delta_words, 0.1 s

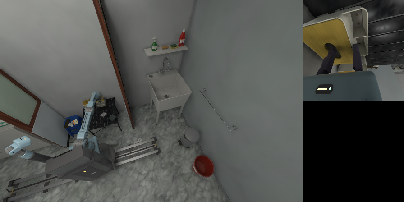R -834 1501 1104, -2 100 4, 27 5 -96, 45. Base. Camera 2057, 0 80 60, 100 0 0

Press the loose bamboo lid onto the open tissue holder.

R right 0 B500500500
